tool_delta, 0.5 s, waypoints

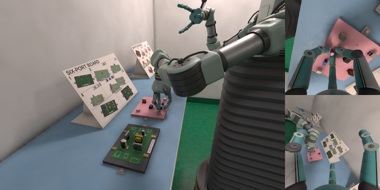R 251 -20 975, -78 7 -62, -62 6 78, 142, tips 0 -82 147, 71 41 147, -71 41 147. L 74 387 686, 0 100 0, -76 0 -65, 19, tips 0 17 147, 15 -9 147, -15 -9 147. Base. Camera 420, -2 42 91, 100 6 0

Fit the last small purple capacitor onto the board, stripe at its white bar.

R500500500t500500500 L501500499500500500481t500491500i491505500m508505500 B500500500
